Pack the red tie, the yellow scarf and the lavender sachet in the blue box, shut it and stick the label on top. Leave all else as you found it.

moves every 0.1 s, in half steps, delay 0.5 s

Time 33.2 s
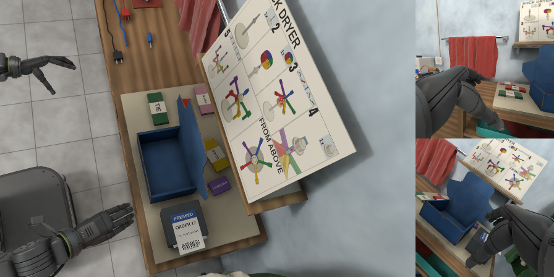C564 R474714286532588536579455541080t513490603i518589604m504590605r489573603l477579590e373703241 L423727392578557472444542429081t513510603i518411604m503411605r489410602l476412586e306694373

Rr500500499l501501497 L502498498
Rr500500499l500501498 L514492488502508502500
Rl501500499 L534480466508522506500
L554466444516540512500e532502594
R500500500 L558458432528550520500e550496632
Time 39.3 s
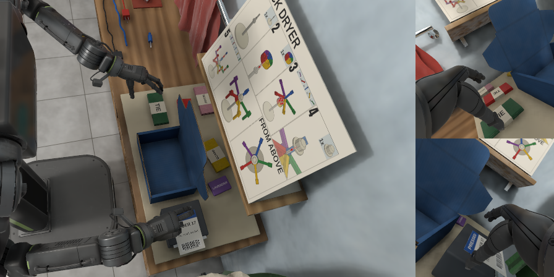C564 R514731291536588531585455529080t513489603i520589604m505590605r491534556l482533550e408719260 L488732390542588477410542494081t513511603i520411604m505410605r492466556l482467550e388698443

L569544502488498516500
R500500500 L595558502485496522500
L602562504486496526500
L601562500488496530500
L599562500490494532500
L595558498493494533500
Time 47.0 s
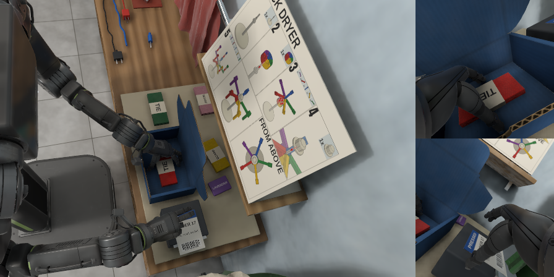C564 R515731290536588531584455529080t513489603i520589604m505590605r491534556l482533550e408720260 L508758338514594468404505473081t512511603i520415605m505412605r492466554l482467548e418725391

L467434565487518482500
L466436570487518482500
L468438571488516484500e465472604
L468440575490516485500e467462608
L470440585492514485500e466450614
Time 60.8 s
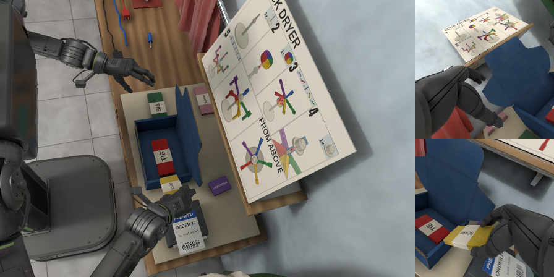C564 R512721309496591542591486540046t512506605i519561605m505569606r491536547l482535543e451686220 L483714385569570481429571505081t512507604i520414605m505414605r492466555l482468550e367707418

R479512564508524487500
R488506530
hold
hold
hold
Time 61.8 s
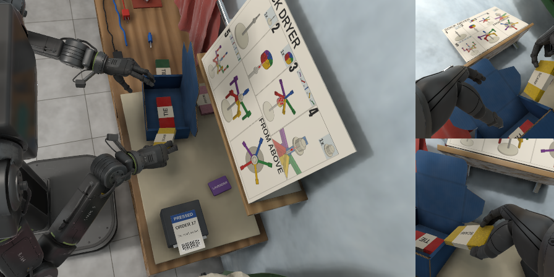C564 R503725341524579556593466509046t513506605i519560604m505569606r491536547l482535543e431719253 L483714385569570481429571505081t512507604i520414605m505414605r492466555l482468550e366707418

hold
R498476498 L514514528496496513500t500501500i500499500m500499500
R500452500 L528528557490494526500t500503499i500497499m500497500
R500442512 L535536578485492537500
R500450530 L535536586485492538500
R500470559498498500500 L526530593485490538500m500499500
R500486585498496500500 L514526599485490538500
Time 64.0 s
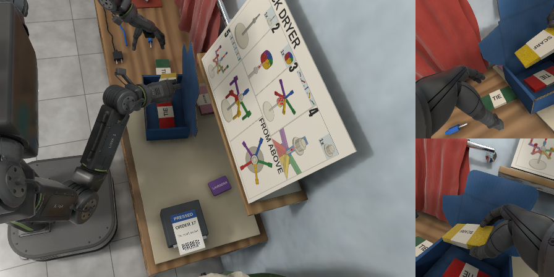C564 R503719390520582553592466518046t514506605i519560604m505569606r491536547l482535543e449722296 L486730437513592464402506480081t512510603i520411604m505411605r492466555l482468550e390661461

R499498494
hold
R499498494
hold
hold
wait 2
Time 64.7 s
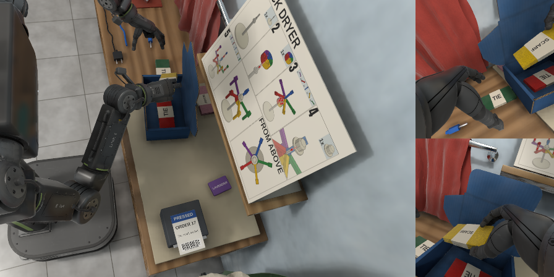C564 R503719390520582553592466519046t514506605i519560604m505569605r491536547l482535543e450722296 L486730436513592464402506480081t512510603i520411604m505411605r492466555l482468550e390661461

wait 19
R502526498500506512500e503500504
R504554497498510527500e512496502
R505572495497514537500e511496506
R505574495497514537500e517494504
R503568495498512529500e520494499
R501560494497508519500e516496496
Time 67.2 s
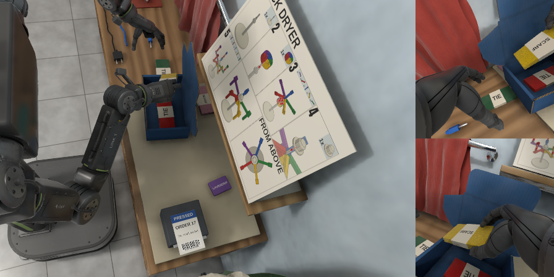C564 R503721389518583553594469517046t514506605i519560604m505569605r491536547l482535543e450722296 L486730436513592464402506480081t512510603i520411604m505411605r492466555l482468550e390661461

R499550492497504510500e505498493
R499544490495502505500
R500540486492502501500
R500540484492500499500
R500540486490500497500
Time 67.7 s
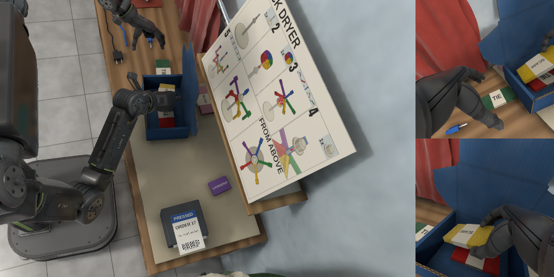C564 R504736389504587550599491509046t514506605i519560604m505569605r491536547l482535543e453721295 L486730437513592464402506480081t512510603i520411604m505411605r492466555l482468550e390661461

R500542488490500499500
R499544492490502499500
R499542496490502499500
R498528498
hold
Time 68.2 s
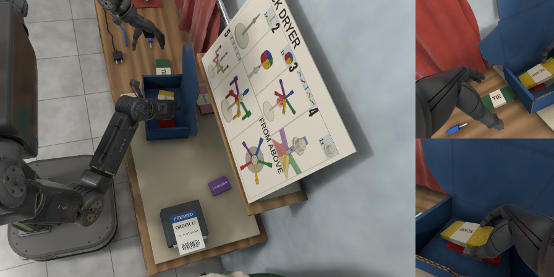C564 R504746386503589545599493509046t514506605i520561604m505569605r491536547l482535543e452721294 L486730436513592464402506480081t512510603i520411604m505411605r492466555l482468550e390661461

hold
hold
hold
hold
Rt499514499m501487497
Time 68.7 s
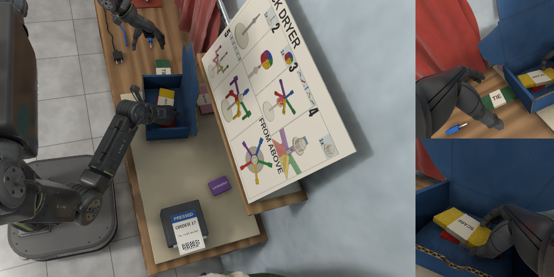C564 R504753385504592540599492508046t514506605i520561604m505570606r491536547l482535543e451722295 L485730436513592464402506480081t512510603i520411604m505411605r492466555l482468550e390661461

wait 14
Ri498498500m501487497
hold
hold
hold
Rt499510500i499499501m500492499
Rt500502500i500499500m500498500
Rt500499500i500501500m500501500
Rt500499500i500502500m500501500
Rt500499500i500503500m500501500
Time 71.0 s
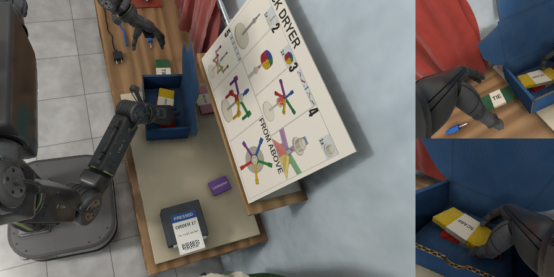C564 R504753385504592540599492508047t514506605i520561604m506570606r491536547l482535543e451722295 L486730436513592464402506480081t512510603i520411604m505411605r492466555l482468550e390661461

Rt500498500i500504500m500502500
Rt500494500i500513501m500506500r500500501l500500501
Rt499489500i500524501m500512499r500497503l500500503
Rt499489499i500527500m499512499r500499504l500499503
R500500500t499495499i498517498r500498504l501498505
Ri499503500r500499505l501498503
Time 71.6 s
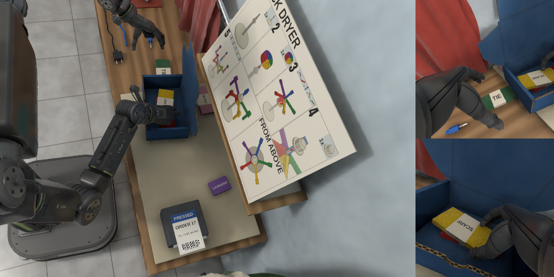C564 R504753385504592540599492508051t514503605i521562604m506573606r491536547l482535543e451722295 L486730436513592464402506480081t512510603i520411604m505411605r492466555l482468550e390661461

Rt500501500i499497501l501499502
R498492498r500501503l500500501
R498474498r500500501l500500501
R501456492500494500500r500500501l500500501
R503450475505482503500e529494463
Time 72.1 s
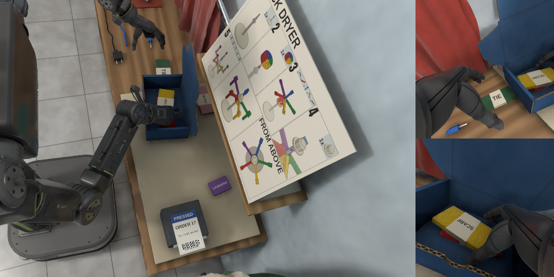C564 R504754385504592539599493508080t513492604i520589604m505586605r491534552l482533548e451722295 L486730437513592464402506480081t512510603i520411604m505411605r492466555l482468550e390661461

R506452459507468507500
R508454446509460509500
R508456442509456507500
R507458438510456503500
R507460438510456501500
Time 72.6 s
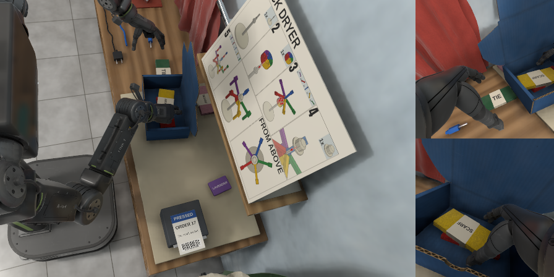C564 R504749385503592540599493510080t513492604i520586605m505586605r492534555l482533550e453721293 L486730437513592464402506480081t512510603i520411604m505411605r492466555l482468550e390661461

R511464436510456497500
R513468434507456493500
R514474431506458489500
R514478431506458485500
R516486431505460481500
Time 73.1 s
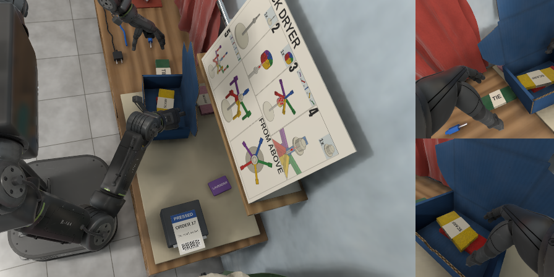C564 R505738372485589544590495542080t513493604i520586605m505586605r492534555l482533550e463717274 L486730436513592464402506480081t512510603i520411604m505411605r492466555l482468550e390661461

R519492433505464477500
R521498434504466473500
R521502436504470471500
R523508438503472467500
R528514441503474465500
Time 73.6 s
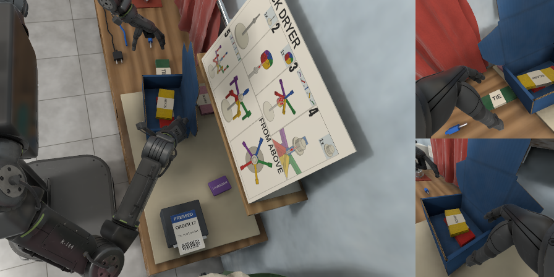C564 R508733358479589541571485569080t513493604i520586605m505586605r492534555l482533550e471706255 L486730436513592464402506480081t512510603i520411604m505411605r492466555l482468550e390661461

R532520445501476464500
R537522446499476464500
R541528450497476462500
R546530453495476462500
R550532456493476463500
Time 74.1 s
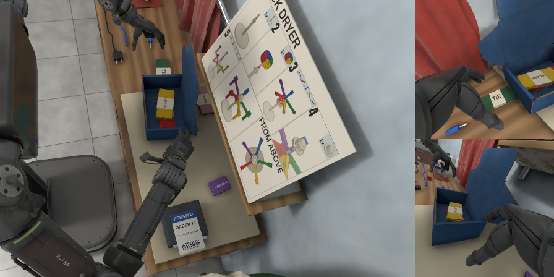C564 R514734344490591540547469582080t513493604i520586605m505586605r492534555l482533550e472696242 L486730436513592464402506480081t512510603i520411604m505411605r492466555l482468550e390661461

R553534462491476465500
R558534465487474467500
R559534471486472470500
R559532475482470472500
R558530480480468475500
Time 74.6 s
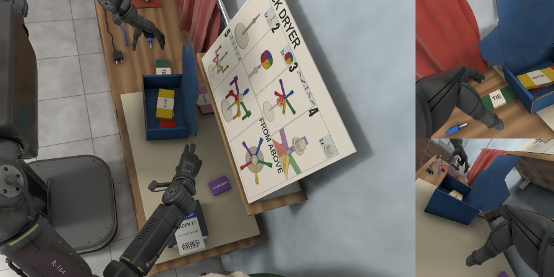C564 R523740334507592538524461589080t513493604i520586605m505586605r492534555l482533550e471694239 L486730436513592464402506480081t512510603i520411604m505411605r492466555l482468550e390661461

R556528482478468477500
R555526486479466481500
R551522489477466483500
R549520491478466485500
R545516491478466485500
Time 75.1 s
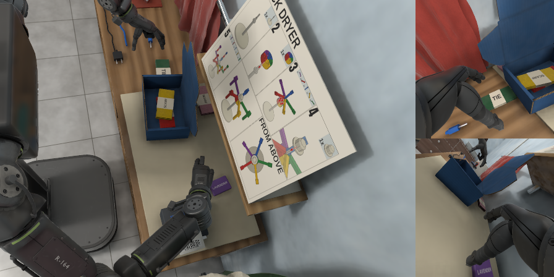C564 R537747327522592532495468595080t513493604i520586605m505586605r492534555l482533550e476697247 L486730436513593464402506480081t512510603i520411604m505411605r492466555l482468550e390661461

R540512494480468489500
R523506495
R510502497493490497500
hold
hold
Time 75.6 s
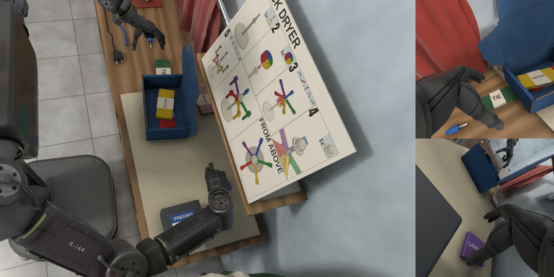C564 R550753324527593524467486593080t513493604i520586605m505586605r492534555l482533550e486694262 L486730436513593464402506480081t512510603i520411604m505411605r492466555l482468550e390661461

hold
hold
hold
hold
hold
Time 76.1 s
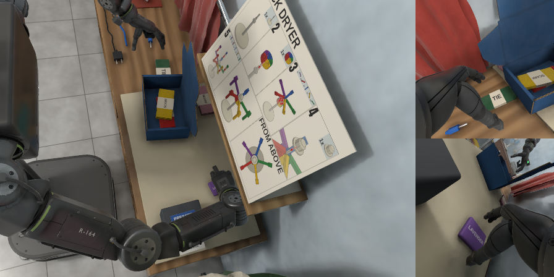C564 R554755323528594520455494589080t513493604i520586605m505586605r492534555l482533550e490692268 L486730436513592464402506480081t512510603i520411604m505411605r492466555l482468550e390661461

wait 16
R498516498t500502500i500499500m500498500
R498532498t500509500i500493500m500493500
R498530498t500514500i500488500m500487500
Rt499514500i500488500m500487500
Rt500515501i500489500m500488501
Rt500514500i500488500m500488500
Rt501514501i500488500m500488500
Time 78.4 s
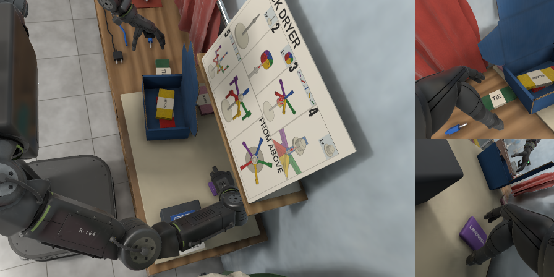C564 R554758323528594520455494589075t513496604i520583605m505584605r492534555l482533550e490692270 L486730436513592464402506480081t512510603i520411604m505411605r492466555l482468550e390661461

R498500500t502512500i500489500m500494500
R500484498t502504500i500499500m500498499
R496468499502500502500t502510499i500500499m500495498r500500498l501500498
R473460512513502504500t501515498i500498499m500493497e488502457
R445464528525504508500t500514499i500496500r500500497e472516445
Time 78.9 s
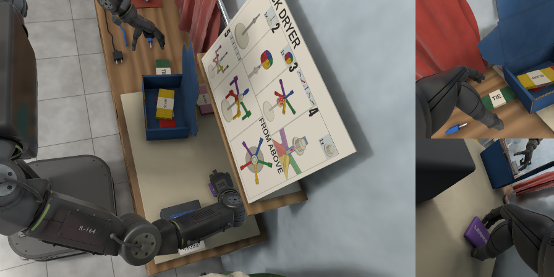C564 R554759323528594520455495589048t511507604i520569606m505566606r492534555l482533550e490693271 L486730436513592464402506480081t512510603i520411604m505411605r492466555l482468550e390661461

R421466542534506509500t499515498i500492499m500489497l500500498
R408464550534506509500m500488498r500500498 L496498499
R403460554529508508500t499515498i499492499r500500498l500500498
R399458559525508504500t500515498r500500498l501501498
R400456563516510502500
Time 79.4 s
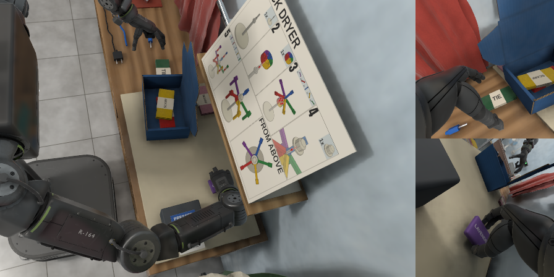C564 R550753326526593526456488589043t513511604i520567605m505566605r492533553l482533548e488693264 L486730436513592464402506480081t512510603i520411604m505411605r492466555l482468550e390661461

R402454565510510501500i500496500r500500498l500501498
R412454565504510497500
R421458568501510496500
R430460573497512496500r500501499l500501499
R436462578495512497500t501512498i500497499m500493498r500501499
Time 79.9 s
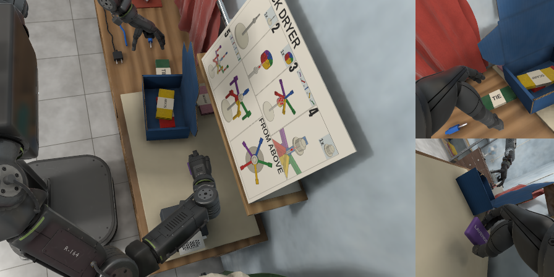C564 R529745339525587542463469587039t511511604i519563605m505563605r492533550l483534545e476699251 L486730436513592464402506480081t512510603i520411604m505411605r492466555l482468550e390661461

R444464585493514495500t500510499i500498499m500494498
R452468590491516491500r500501499
R461476597488522488500
R468480602488526486500t500511499
R475486607487530482500t501513498i499497500m500492498r499501499
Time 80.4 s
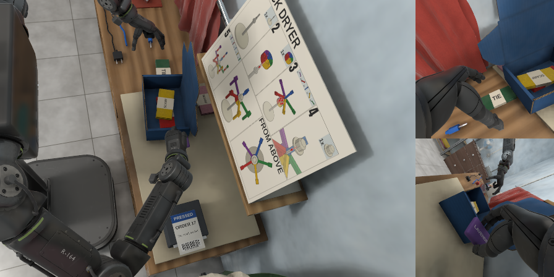C564 R512736355531587539470470591039t511512604i520563605m505563605r492534548l482535543e476699250 L486730436513592464402506480081t512510603i520411604m505411605r492466555l482468550e390661461

R481492606485532480500t501514498i499496500
R484498601485532478500t501515498i499495500m499491498
R489502589487530478500r500501500
R492502558491520483500
R496500527497510490500i500495499
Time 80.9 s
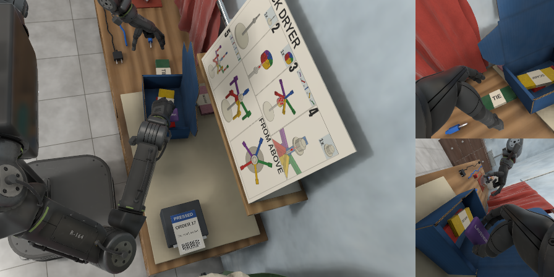C564 R504731376544586525483481597039t511511604i520564605m506563605r492535547l482535543e474709272 L486730436513593464402506480081t512510603i520411604m505411605r492466555l482468550e390661461

hold
Rt500509499i500498499m500493498
Ri500498500
hold
R498500498
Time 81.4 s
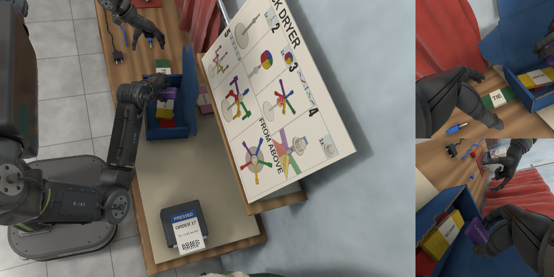C564 R502730393558581508500490600038t511512604i519564605m505563605r491536547l482535543e469713295 L486730437513592464402506480081t512510603i520411604m505411605r492466555l482468550e390661461

hold
R498500498
hold
hold
hold
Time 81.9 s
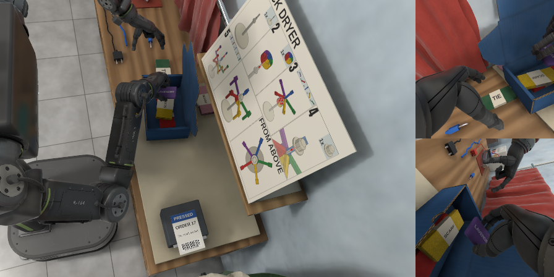C564 R502731393558581508500490600039t511511604i520564605m505563605r491536547l482535543e469714295 L486730437513592464402506480081t512510603i520411604m505411605r492466555l482468550e390661461

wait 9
Rt499510499
hold
hold
hold
hold
hold
hold
hold
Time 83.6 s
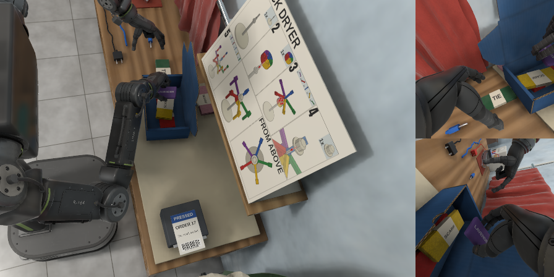C564 R502731393558581508500490600040t511511604i520564605m505563605r491536547l482535543e468714295 L486730436513592464402506480081t512510603i520411604m505411605r492466555l482468550e390661461

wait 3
R502522498497500510500
R506546499497500523500
R510562499495500533500
R510566499495500535500
R508560499496500529500t501513498i500496499m500492498
R506554497497500523500t501514498
R502544498t501515498m500491498
R500536498t501512499m500492498
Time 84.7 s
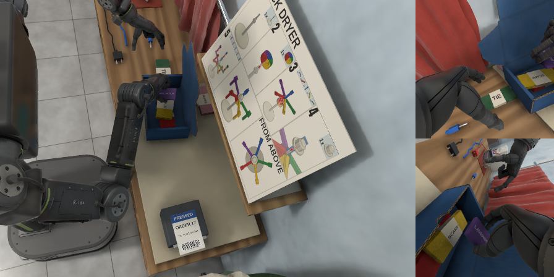C564 R503738394549587506501492600040t510511604i520564605m505563605r491536547l482535543e469713296 L486730436513592464402506480081t512510603i520411604m505411605r492466555l482468550e390661461

R498522498t501510499i500498500m500493498
hold
hold
Rt500512499i499497500
Rt501513498i499496500m500492498
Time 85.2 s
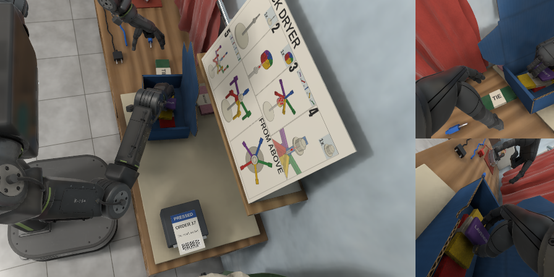C564 R504750394534594504502495600039t511512604i520564605m505563606r491536547l482535543e469713297 L486730436513592464402506480081t512510603i520411604m505411605r492466555l482468550e390661461

Rt501515498m500491498
Rt500508499i500498500m500495499
Rt500499500i501500500m499500500
R500500498i500501500m500501500
Rt500499500i500502500m500502500
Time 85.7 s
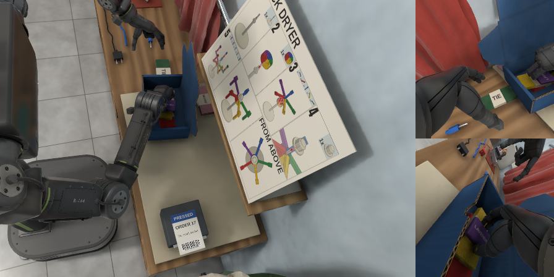C564 R504751394535594504502495600039t511512604i519564605m506563605r491536547l482535543e469713297 L486730436513592464402506480081t512510603i520411604m505411605r492466555l482468550e390661461

Rt500499500i500503500m500502500
Rt500498500i500504500m500503500
Rt501493500i500511500m500510500r500498502l500498502
Rt502486499i500518499m500514499r500499503l500499502
Rt503485499i501518498r500498506l500498505
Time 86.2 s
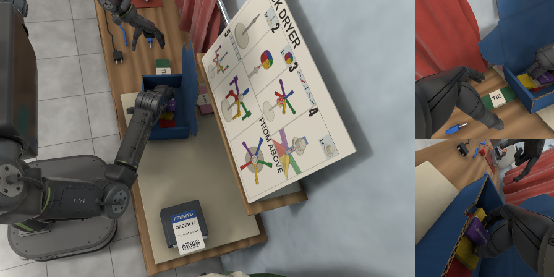C564 R504751394535594504502495600042t511509604i520564605m505564606r491536547l482535543e469713297 L486730436513592464402506480081t512510603i520411604m505411605r492466555l482468550e390661461

Rt503488499i500507500
Rt503493499i500499501m500502500r500500503l500500503
Rt502499500i500496501r500500502l501500501
R498486498t500504501r500500502l501500501
R498468498t499505501
